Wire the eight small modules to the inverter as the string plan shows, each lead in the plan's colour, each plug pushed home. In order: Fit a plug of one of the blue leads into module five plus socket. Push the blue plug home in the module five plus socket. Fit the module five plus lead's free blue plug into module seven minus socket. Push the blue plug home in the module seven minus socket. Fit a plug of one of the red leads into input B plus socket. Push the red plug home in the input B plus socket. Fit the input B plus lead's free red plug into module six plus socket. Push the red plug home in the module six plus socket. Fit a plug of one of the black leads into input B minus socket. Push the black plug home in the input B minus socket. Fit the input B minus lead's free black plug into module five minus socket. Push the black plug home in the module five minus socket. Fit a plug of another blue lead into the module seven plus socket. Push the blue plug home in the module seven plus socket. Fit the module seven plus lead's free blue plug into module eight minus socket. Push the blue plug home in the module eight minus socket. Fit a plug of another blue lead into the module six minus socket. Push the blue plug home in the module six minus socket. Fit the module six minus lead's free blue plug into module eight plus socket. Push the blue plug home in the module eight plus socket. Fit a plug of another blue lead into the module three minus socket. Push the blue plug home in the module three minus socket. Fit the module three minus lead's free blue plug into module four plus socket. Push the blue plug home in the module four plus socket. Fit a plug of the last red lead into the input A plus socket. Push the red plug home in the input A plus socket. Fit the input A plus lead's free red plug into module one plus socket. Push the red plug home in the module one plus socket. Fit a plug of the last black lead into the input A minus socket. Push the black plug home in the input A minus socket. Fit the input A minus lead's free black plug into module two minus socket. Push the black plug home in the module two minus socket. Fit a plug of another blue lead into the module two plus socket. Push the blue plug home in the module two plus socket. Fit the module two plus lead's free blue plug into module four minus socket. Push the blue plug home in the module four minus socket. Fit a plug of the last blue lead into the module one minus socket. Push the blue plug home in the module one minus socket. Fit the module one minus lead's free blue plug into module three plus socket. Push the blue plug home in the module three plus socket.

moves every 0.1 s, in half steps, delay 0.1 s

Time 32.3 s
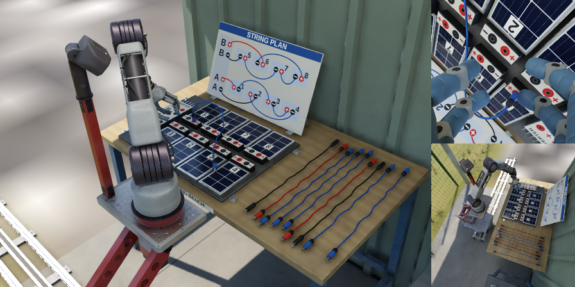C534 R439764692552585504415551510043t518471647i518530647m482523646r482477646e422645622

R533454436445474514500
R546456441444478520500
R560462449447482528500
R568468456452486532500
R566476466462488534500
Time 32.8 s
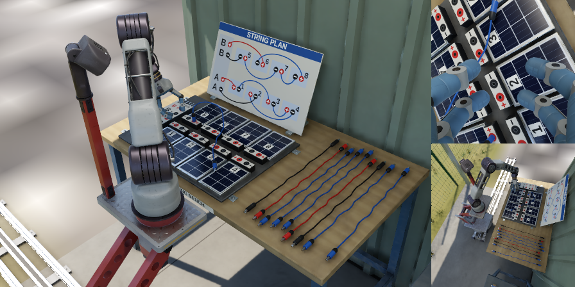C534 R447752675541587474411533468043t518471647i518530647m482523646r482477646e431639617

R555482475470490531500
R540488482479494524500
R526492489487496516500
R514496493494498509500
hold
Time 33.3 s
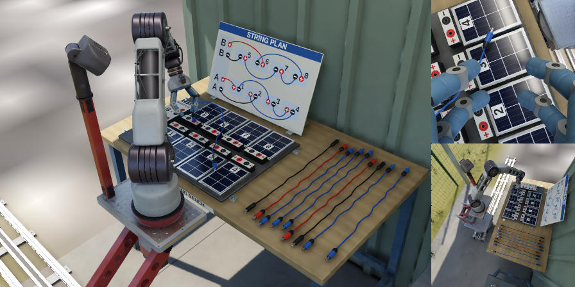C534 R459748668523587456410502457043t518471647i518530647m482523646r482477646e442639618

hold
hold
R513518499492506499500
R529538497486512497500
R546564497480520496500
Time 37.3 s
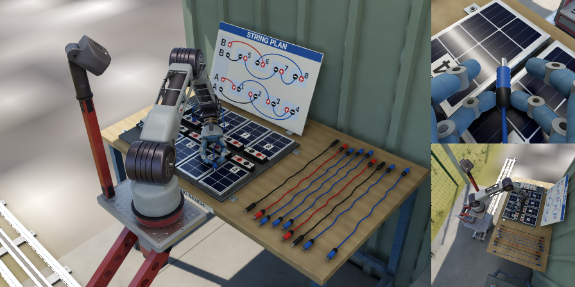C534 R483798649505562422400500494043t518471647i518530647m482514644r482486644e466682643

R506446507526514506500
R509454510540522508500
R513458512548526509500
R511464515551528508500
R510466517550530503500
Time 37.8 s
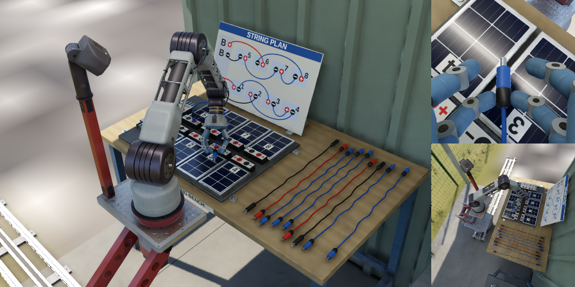C534 R484786652490582444401494509043t518471647i518530647m482514644r482486644e470663633

R510464519552532500500
R510466523552532495500
R509468525552532493500
R509470532552530489500
R509470536549530485500
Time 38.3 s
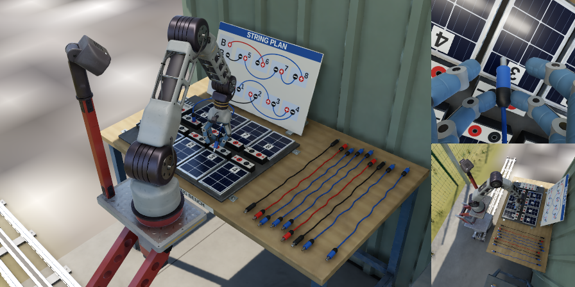C534 R487778660483598491406487532043t518471647i518530647m482514644r482486644e473643615

R510474545549530481500
R514480551547530476500
R517492559543528470500
R516504567540528466500
R516518567536526465500
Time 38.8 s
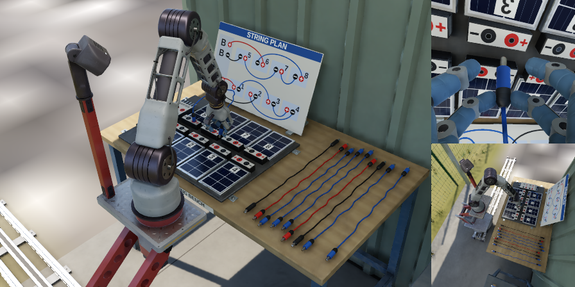C534 R491773674507595532415489551043t518471647i518530647m482514644r482486644e467634606

R514530560528524464500
R515544547517520470500
R511550537509512478500
R508548523505506487500
R504538512
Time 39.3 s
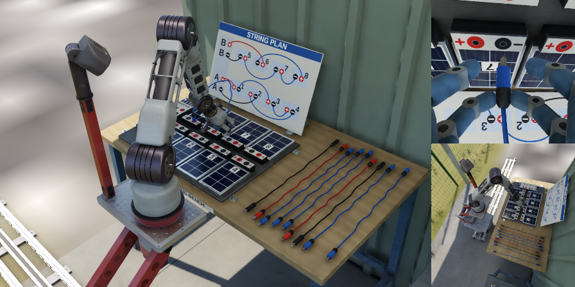C534 R496782686536582544423500564043t518471647i518530647m482514644r482486644e462643619

R502520505
R499508502
hold
hold
R500508500
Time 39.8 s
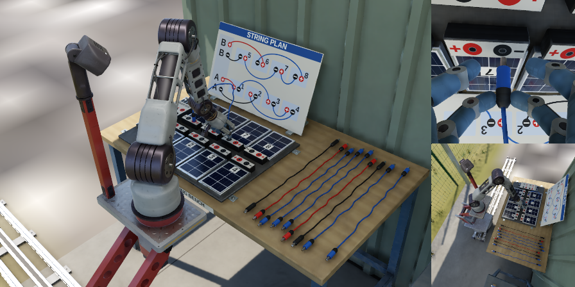C534 R497786687537582544423500564043t518471647i518530647m482514644r482486644e463648623

R500514500
R502514501498500499500
R501510498
R500508500
R500508500
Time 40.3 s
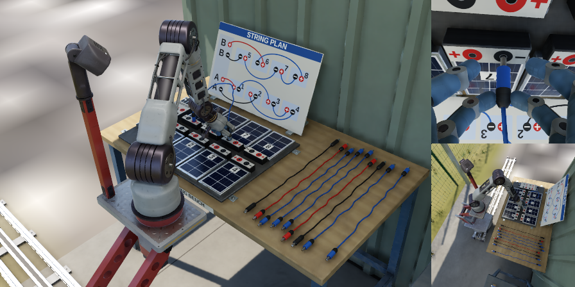C534 R497789687537582543423501564043t518471647i518530647m482514644r482486644e463649624

R500508500
R500508500
hold
hold
hold
R500506500
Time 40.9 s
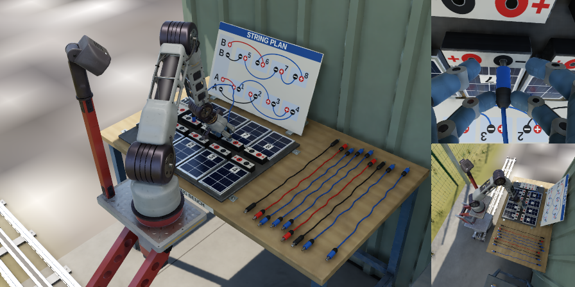C534 R497790687537582544423501564043t518471647i518530647m482514644r482486644e464651625

R500512500
R500516500
R500516500
hold
hold
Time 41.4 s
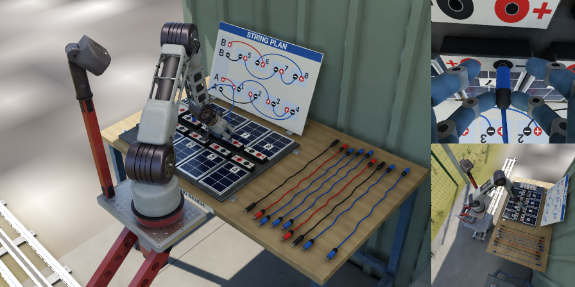C534 R497792687538582544423501564043t518471647i518530647m482514644r482486644e464652627

hold
Rm500511500r500489500
Rm500509498r500491498
Rm500509498r500491498
Rm500509500r500491500
R500500500m500503503r500497503
Rm500500504r500500504
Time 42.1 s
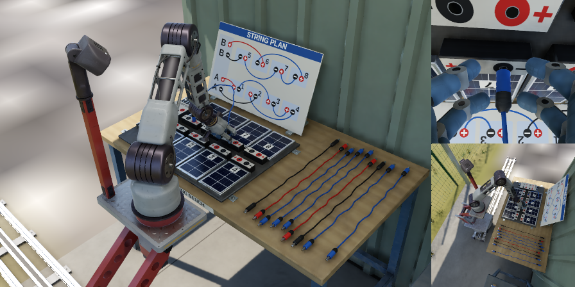C534 R497793687537582544423501564043t518471647i518530647m482523642r482477642e464653627

hold
hold
Rm500499501
hold
hold
R500478500
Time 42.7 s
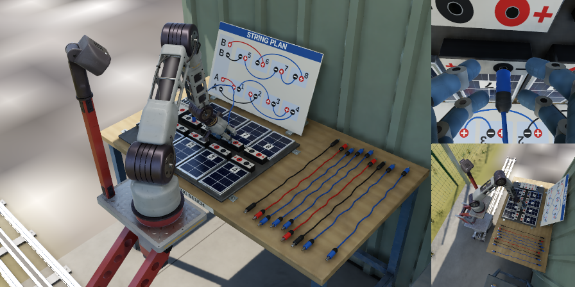C534 R497793687537582544423501564043t518471647i518530647m482523647r482477646e464653627

R499460502502500501500
R499466502
hold
R501500498
hold
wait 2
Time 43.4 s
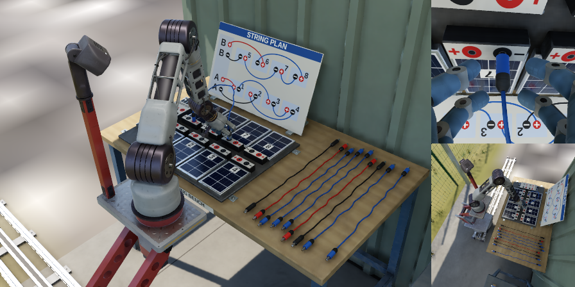C534 R497787687537582544423500564043t518471647i518530647m482523647r482477646e463649624

Rm500487499r500512500
Rm500480493r500520493
Rm500480493r500520493
Rm500481491r500519491
Rm500482490r500518490
hold
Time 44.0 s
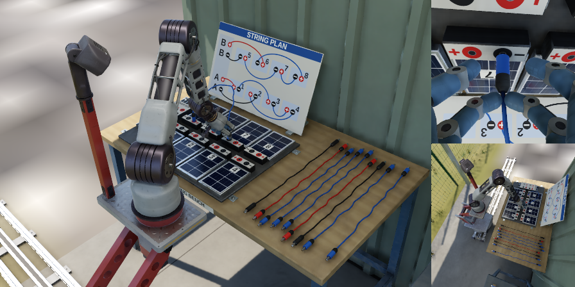C534 R497788687537582544423500564043t518471647i518530647m482508643r482491643e463649624

Rm500482490r500518490
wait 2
R500508500
R502516501
R502522501m500482490r500518490
R500530500
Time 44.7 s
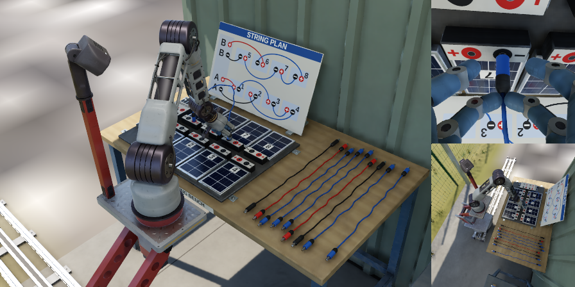C534 R497788687537581545423500564043t518471647i518530647m482508642r482491642e463650624

R500532500
R499532497
R501532498
R499528497m500482491
R500514496
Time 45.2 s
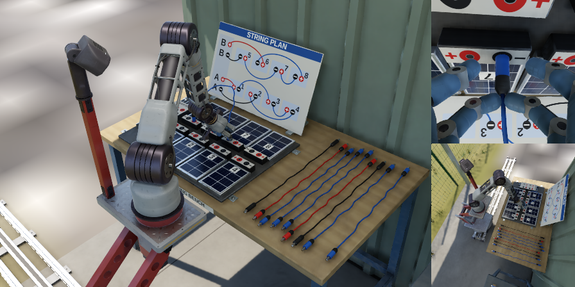C534 R497790688539580546423500564043t518471647i518530647m482508641r482490640e464651626

R498498495
R498496495
hold
hold
R500500500499500502500m500502500r500498500
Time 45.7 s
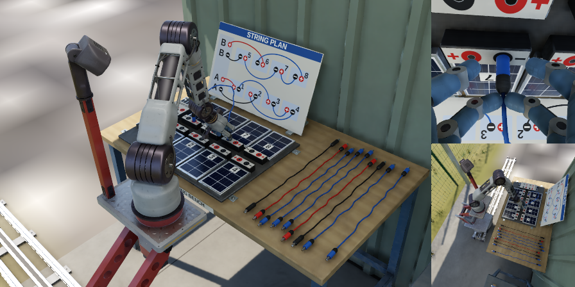C534 R497789687537582544423500564043t518471647i518530647m482508641r482491641e464650625

Rm500510499r500490499
Rm500509498r500491498
Rm500515503r500485503
Rm500510505r500490505
R500498500m500504504r500496504
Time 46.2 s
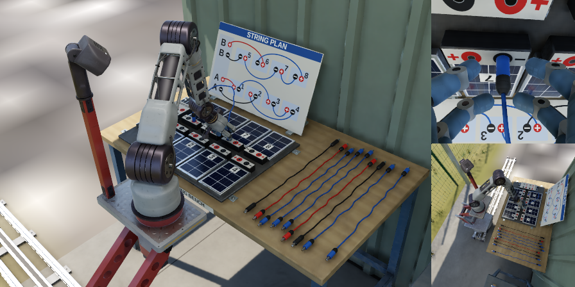C534 R497790687537582544423500564043t518471647i518530647m482520642r482480642e464650625

Rm500501503r500499503
hold
hold
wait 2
R499498497
R490484487
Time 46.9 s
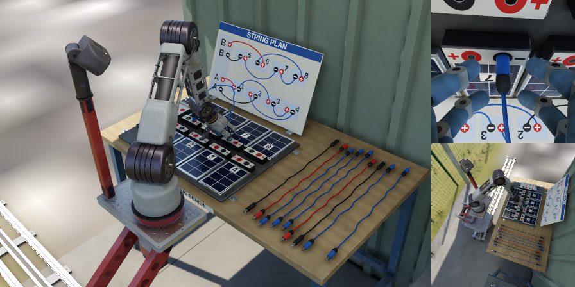C534 R497789687537582544423500564043t518471647i518530647m482523646r482477646e464650625

R478466474
R470450457498498506500
R469444444494494510500
R468438424489490517500
R465434410484488524500
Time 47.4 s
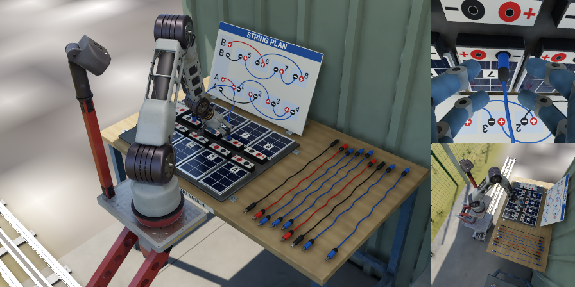C534 R491780679533584544422498563043t518471647i518530647m482523646r482477646e461640616

R470434399482488527500
R477438393481490527500
R497454386476494527500
R520472383472500527500
R548496388467506528500
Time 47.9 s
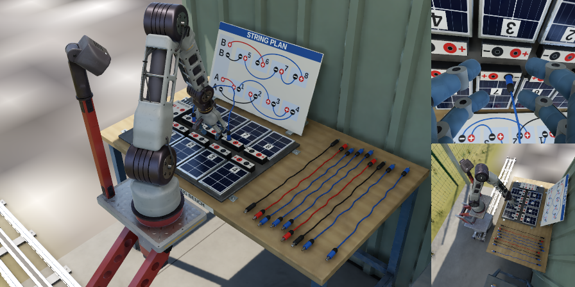C534 R484764654510594532418490556043t518471647i518530647m482523646r482477646e459623590

R566514397465510529500
R581528408464512531500
R589534415462510530500
R593538419462510530500
R593540419462508530500
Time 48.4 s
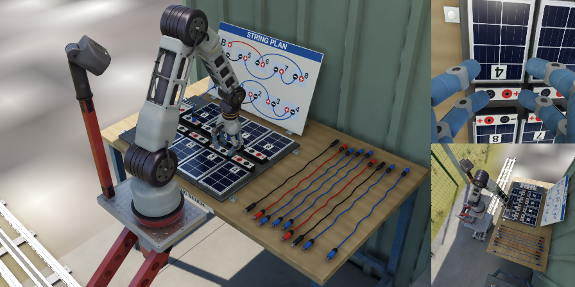C534 R500768627486599504425487565043t518471647i518530647m482523646r482477646e475626586

R593540419462506530500
R593540421460504529500
R593542421460504529500
R591546420461502527500
R582556426459500526500
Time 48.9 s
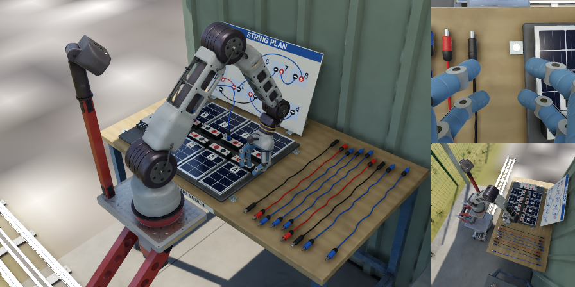C534 R522777606460588474432491573043t518471647i518530647m482523646r482477646e503644591

R567566437459496526500
R542570455464494524500
R521564470470492520500
R506550485477492514500
R500536494485492511500
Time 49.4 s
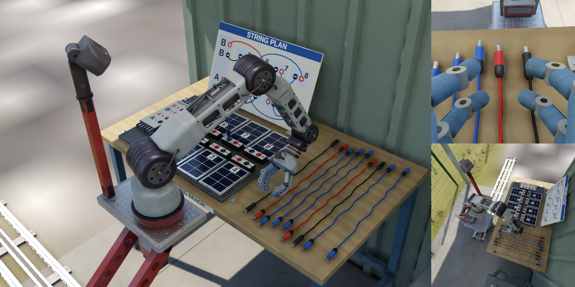C534 R536792591444564448431499573043t518471647i518530647m482523646r482477646e524674595

R497518497
R499506497497498503500
R500500500
hold
R498504499
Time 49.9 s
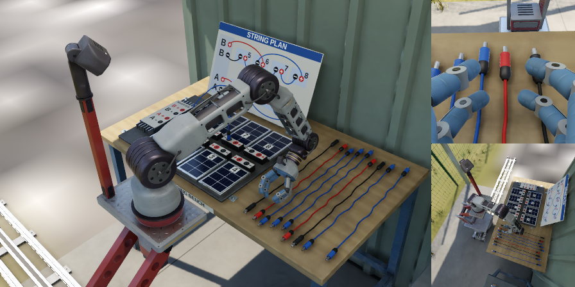C534 R536797590442557442429500570043t518471647i518530647m482523646r482477646e526683598

R490520492
R481536484501502498500
R472540473
R467532469500502500500
R469518470
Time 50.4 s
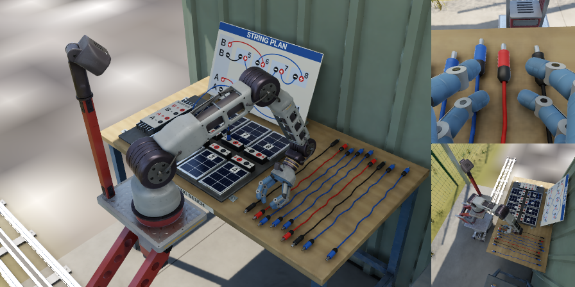C534 R532802587442557442429500571043t518471647i518530647m482523646r482477646e527685598

R473508476
R484500485
hold
hold
hold
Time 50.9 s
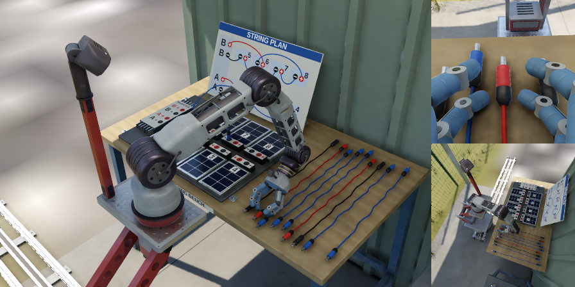C534 R527805582442557442430500571043t518471647i518530647m482523646r482477646e527684596

Rm500487500r500512500
Rm500480493r500520493
Rm500480493r500520493
Rm500481491r500519491
Rm500481491r500519491
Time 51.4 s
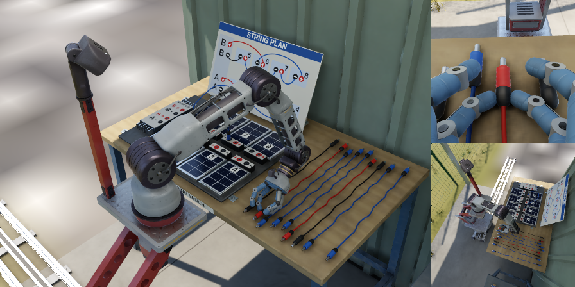C534 R527805582442557442430500571043t518471647i518530647m482514645r482486645e527684596

hold
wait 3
R500472500
R499440502501502498500
R498402506505504493500
R499382508507506488500
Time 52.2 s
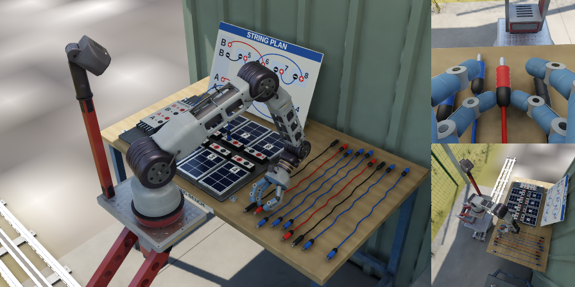C534 R527797582442558443430501572043t518471647i518530647m482514645r482486644e526679596

R497364507509508482500
R495362507508510480500
R490360504511512479500
R490362504513512479500
R489362500514512476500
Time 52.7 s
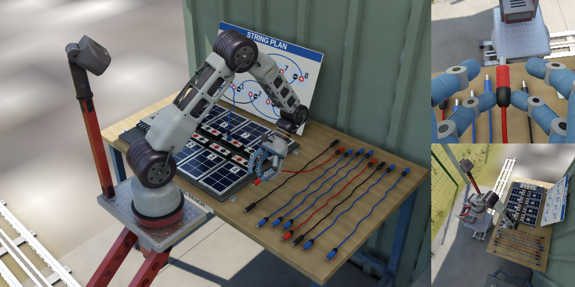C534 R526763584449572454437505577043t518471647i518530647m482514645r482486644e509646585

R489364500515512474500
R486364498516512472500
R486364498518510471500
R486364498520510467500
R486366497520510467500
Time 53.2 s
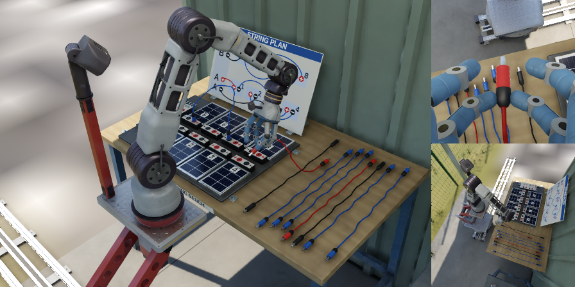C534 R523728585466589470447507584043t518471647i518530647m482514645r482486644e479621567

R484376498521510470500
R484388498520510472500
R484408498516508476500
R484430496512506481500
R484446496510504485500
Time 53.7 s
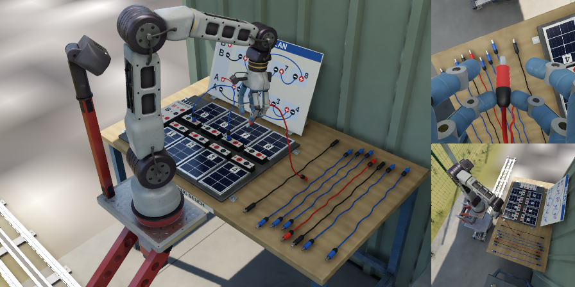C534 R520699585489599488455506589043t518471647i518530647m482514645r482486644e448612551

R484452498510502487500
R484456498507502488500
R480458496506502490500
R477460497509500489500
R475460498509500489500
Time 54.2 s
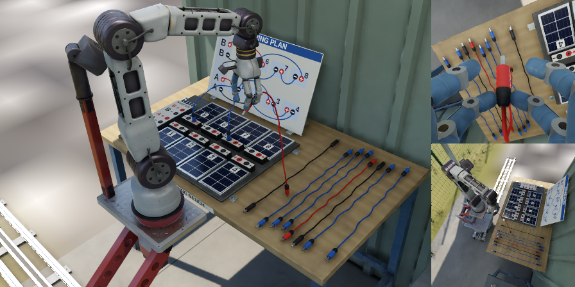C534 R516687584500600496458504591043t518471647i518530647m482514645r482486644e434612543

R470462499509500489500
R469464502508498490500
R465468507508496490500
R461472510506494490500
R452472513507490488500
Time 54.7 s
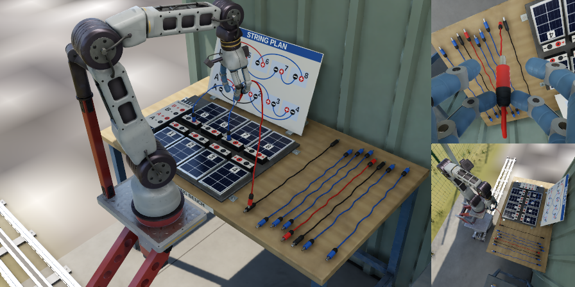C534 R508678585509599504456501590043t518471647i518530647m482514645r482486644e421614536

R443472518508488486500
R434474523509484484500
R433480527509480484500
R431486530508478486500
R431488532507476488500
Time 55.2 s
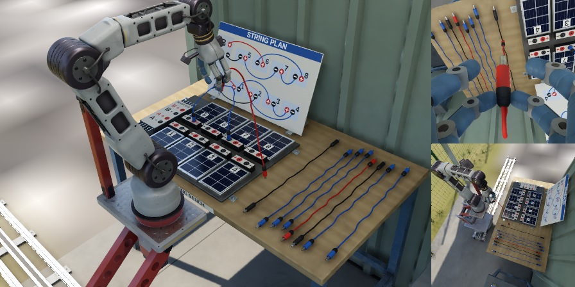C534 R493672590522597512445502583043t518471647i518530647m482514645r482486644e410619521

R433490533509474489500
R434492534510474491500
R434496536509472493500
R435498538507472494500
R439500544506472496500
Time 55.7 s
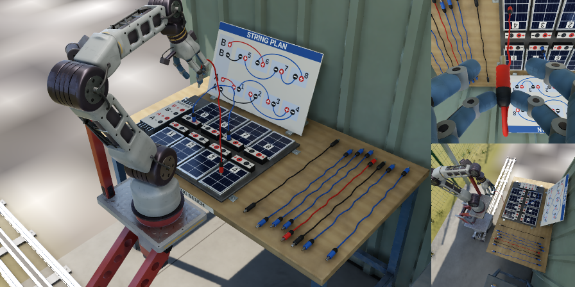C534 R475670600526593525427502568043t518471647i518530647m482514645r482486644e415625502

R442504548503474497500
R444510553501476498500
R448516559498478499500
R448526574494480500500
R449536587490484498500
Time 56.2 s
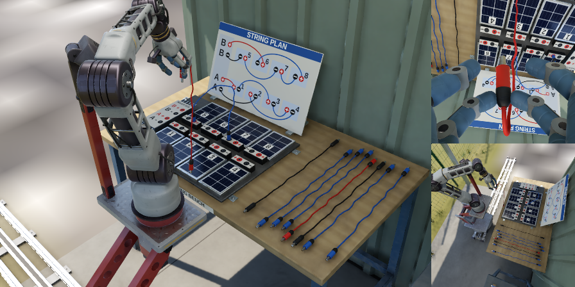C534 R460672613523593530414504551043t518471647i518530647m482514645r482486644e432623499

R455548600488490497500
R464556604486496497500
R473566608487500495500
R480570608488504493500
R482572607490506494500
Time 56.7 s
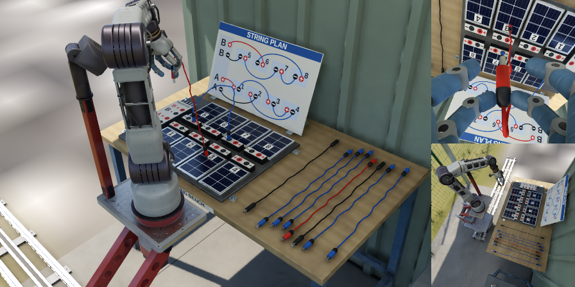C534 R450686639525595520412514546043t518471647i518530647m482514645r482486644e441613529

R482574607492508493500
R483574605497508492500
R483574605499508493500
R483574605502506494500
R482574607505506493500
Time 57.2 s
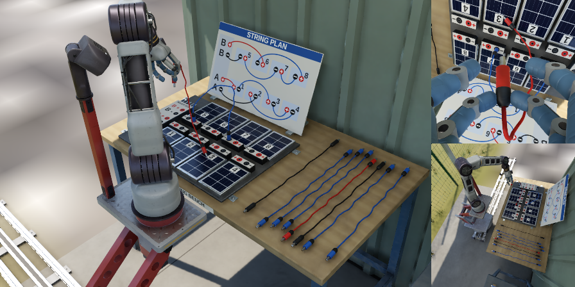C534 R446706666532594512417522551043t518471647i518530647m482514645r482486644e438613566

R483574605507508494500
R483574605507508494500
R484574604509508495500
R483576605512508496500
R485576606514508497500
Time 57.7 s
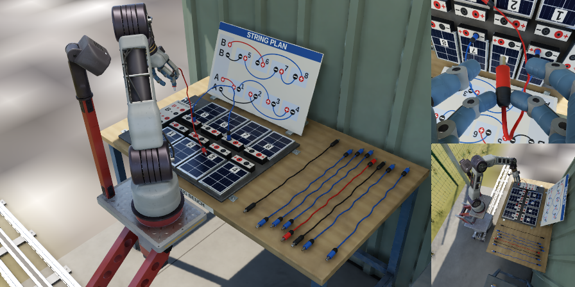C534 R442725693538591514422524558043t518471647i518530647m482514645r482486644e432625597

R486576604514508497500
R486578602516508498500
R488580603518508499500
R493584603520508499500
R495588602520508499500
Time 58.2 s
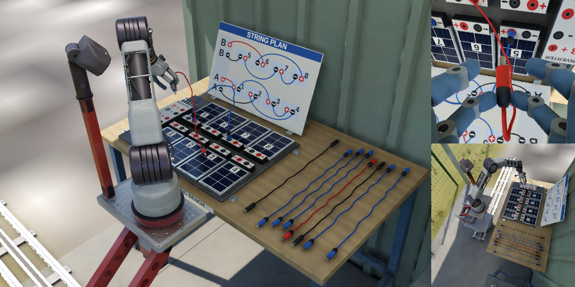C534 R438746720541589522427518566043t518471647i518530647m482514645r482486644e427643621

R498590601520510499500
R500592600521510502500
R503594594523510503500
R505592588523508503500
R506582569519506501500
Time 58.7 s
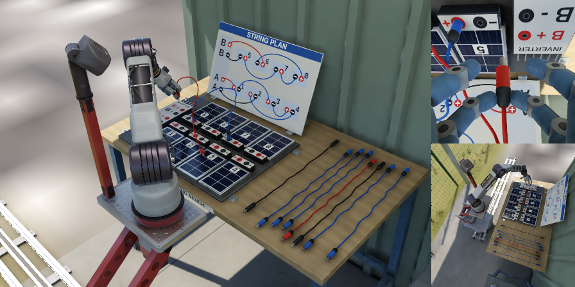C534 R437770745543584532434505575043t518471647i518530647m482514645r482486644e425670640

R510570549513504501500
R508554529
R507542516
R504522506
hold
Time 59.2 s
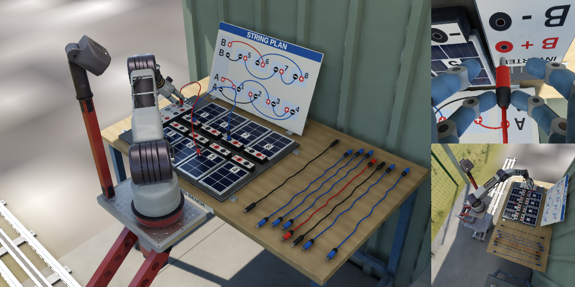C534 R439785754543582537436499577043t518471647i518530647m482514645r482486644e425689648

R500500500
hold
hold
R498508499
R494516500502500501500
R496518500
